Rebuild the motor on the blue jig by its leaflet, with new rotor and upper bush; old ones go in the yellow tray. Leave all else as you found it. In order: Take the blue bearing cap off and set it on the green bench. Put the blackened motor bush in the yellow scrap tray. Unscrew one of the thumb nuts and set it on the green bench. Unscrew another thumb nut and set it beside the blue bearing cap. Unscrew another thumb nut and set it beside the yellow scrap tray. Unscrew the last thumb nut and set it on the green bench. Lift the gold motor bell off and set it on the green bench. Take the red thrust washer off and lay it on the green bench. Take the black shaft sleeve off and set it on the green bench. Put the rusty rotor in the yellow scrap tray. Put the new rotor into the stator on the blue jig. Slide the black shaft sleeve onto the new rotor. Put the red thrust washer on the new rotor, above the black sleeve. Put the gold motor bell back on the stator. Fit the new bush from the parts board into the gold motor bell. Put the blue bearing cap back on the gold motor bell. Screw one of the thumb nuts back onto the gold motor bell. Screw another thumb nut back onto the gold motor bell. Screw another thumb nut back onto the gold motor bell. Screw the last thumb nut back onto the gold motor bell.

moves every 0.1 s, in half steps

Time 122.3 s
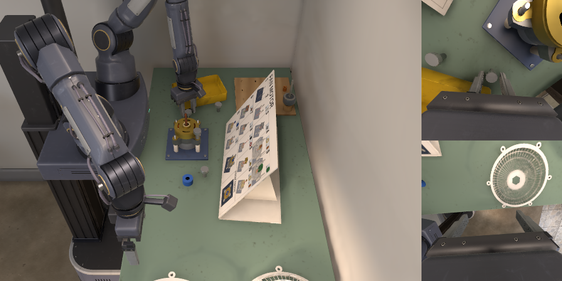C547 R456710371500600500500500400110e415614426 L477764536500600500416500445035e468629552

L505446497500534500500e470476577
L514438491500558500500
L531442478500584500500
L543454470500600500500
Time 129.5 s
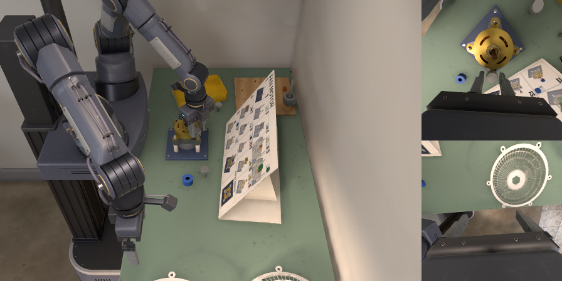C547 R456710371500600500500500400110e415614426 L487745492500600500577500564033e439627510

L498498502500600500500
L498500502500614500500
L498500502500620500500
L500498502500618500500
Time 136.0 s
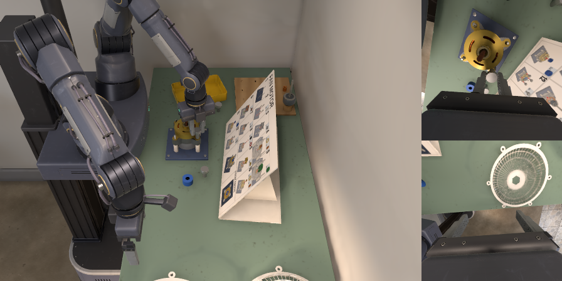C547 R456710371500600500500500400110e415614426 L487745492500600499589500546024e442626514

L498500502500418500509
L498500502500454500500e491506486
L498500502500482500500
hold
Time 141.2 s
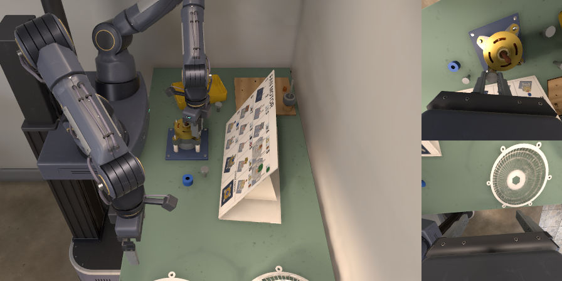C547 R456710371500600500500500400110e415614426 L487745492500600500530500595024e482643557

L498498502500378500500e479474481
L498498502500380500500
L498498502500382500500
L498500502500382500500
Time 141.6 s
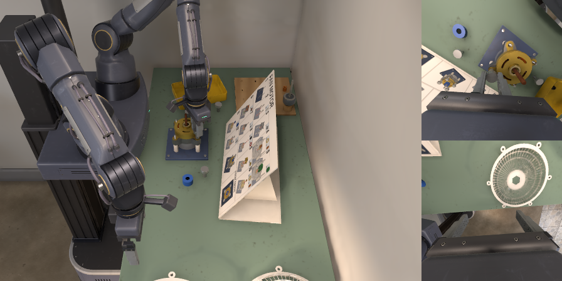C547 R456710371500600500500500400110e415614426 L487745492500600500444500583024e477637552

L498500502500380500500
L498500502500378500500
L498500502500380500500
L498498502500380500500
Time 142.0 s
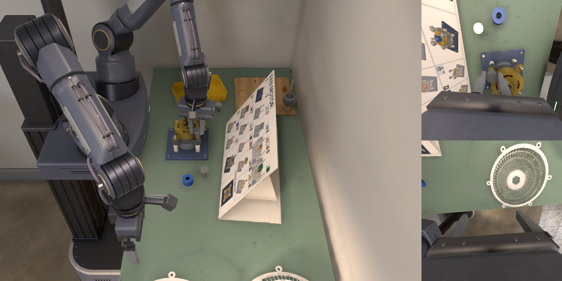C547 R456710371500600500500500400110e415614426 L487745492500600500400500507024e471632546

L498500500500382500500
L498500500500380500500
L498500502500380500500
L498500502500382500500
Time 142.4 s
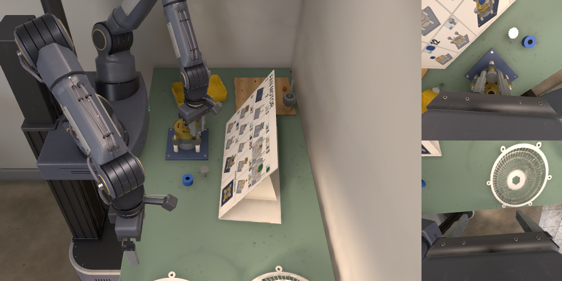C547 R456710371500600500500500400110e415614426 L487745492500600500432500427024e464628539

L500500502500380500500
L500500502500382500500
L500500502500382500500
L500500502500380500500
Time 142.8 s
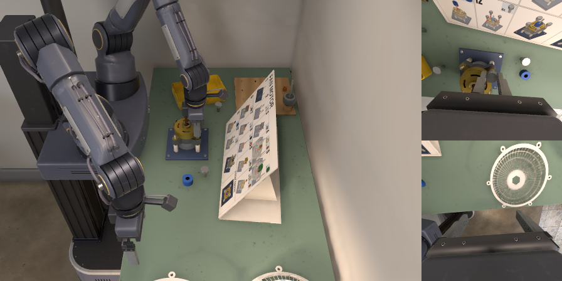C547 R456710371500600500500500400110e415614426 L487745492500600500515500401024e457625531

L500500502500382500500e472496468
L500500502500378500500
L500500502500380500500
L500500502500380500500
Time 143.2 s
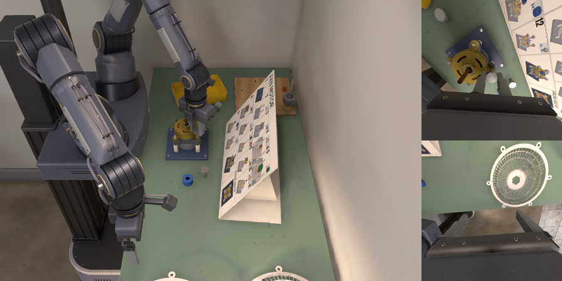C547 R456710371500600500500500400110e415614426 L487745492500600500587500450024e450624523

L498500502500382500500
L498500502500382500500
L498500502500380500500
L498500502500388500510
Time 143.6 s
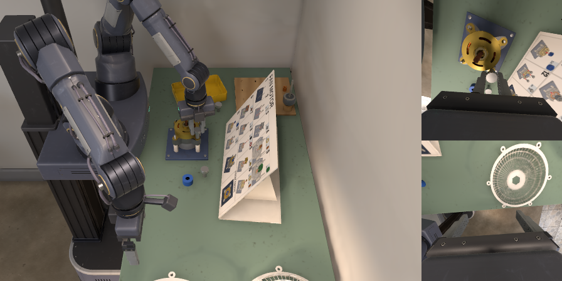C547 R456710371500600500500500400110e415614426 L487745492500600500593500537024e442626514

L498500502500420500509
L498500502500456500500
L498500502500482500500
hold
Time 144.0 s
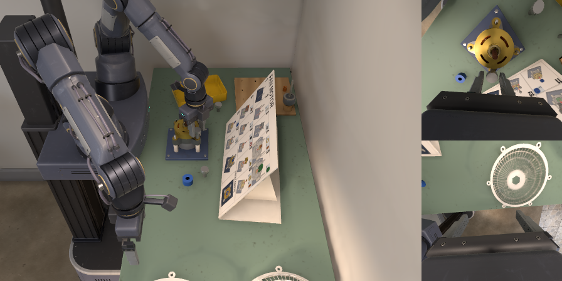C547 R456710371500600500500500400110e415614426 L487745492500600500571500571034e438627510

hold
hold
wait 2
L498498502500534500500
L498498502500572500500
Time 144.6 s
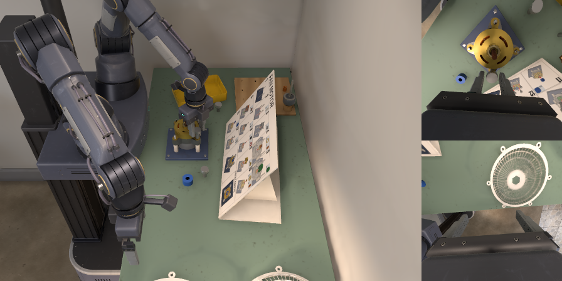C547 R456710371500600500500500400110e415614426 L486745491500600500577500564033e439627511

L499498504500598500500
L499498504500612500500
L498500502500618500500e542492545
L498498500498618500500
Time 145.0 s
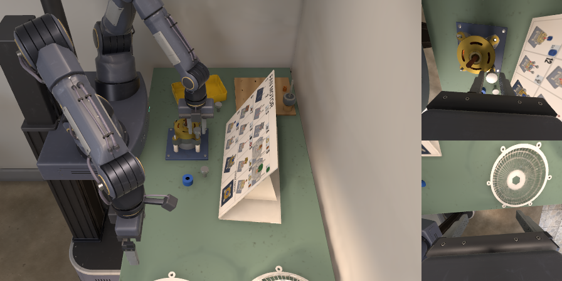C547 R456710371500600500500500400110e415614426 L487745492500600500599500489033e446625519

L500498502500620500500
L497498504500620500500
L498500502500620500500
L498500502500620500500
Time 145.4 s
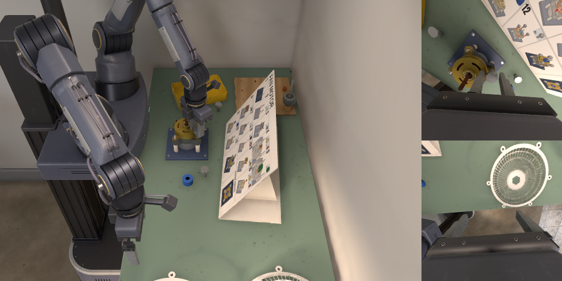C547 R456710371500600500500500400110e415614426 L487745492500600500553500415033e454625528

L498498502500620500500
L498498502500620500500
L500500502500620500500
L500500502500616500500
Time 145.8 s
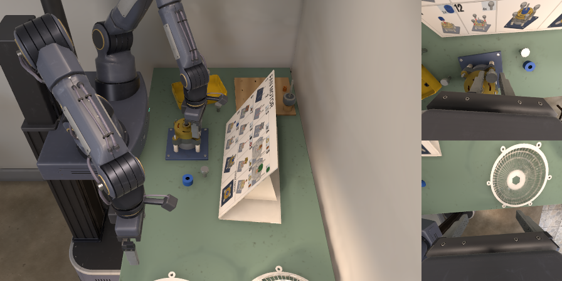C547 R456710371500600500500500400110e415614426 L487745492500600500466500406033e461626536

L498498502500618500500
L498498502500620500500
L497500504500620500500
L498500502500620500500
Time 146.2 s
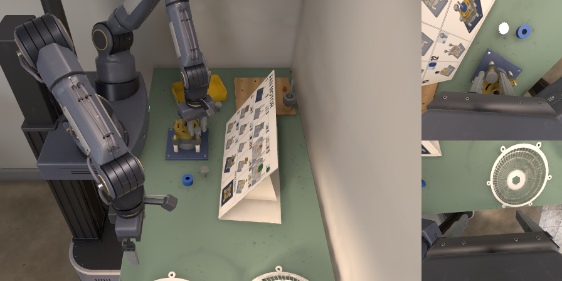C547 R456710371500600500500500400110e415614426 L487745492500600500405500468033e468630543

L498500502500618500500
L498498502500616500500
L500498502500618500500
L498498502500618500500
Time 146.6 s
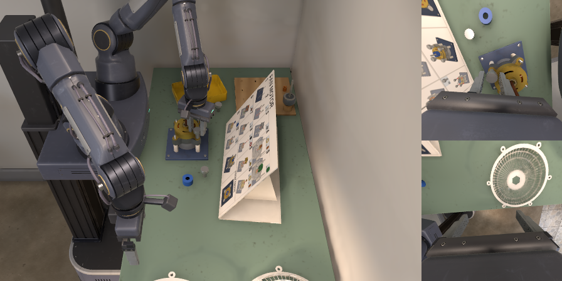C547 R456710371500600500500500400110e415614426 L487745492500600500415500553033e474635549

L498500502500620500500
L498500502498622500500
L500500502498620500500
L497500504500618498500
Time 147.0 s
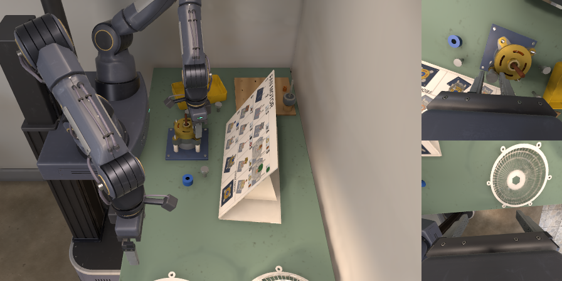C547 R456710371500600500500500400110e415614426 L487745492500600500488500599033e480640555

L498498502500620498500
L498498502500622500500e526536524
L500498502500620500500
L498500502500612500467
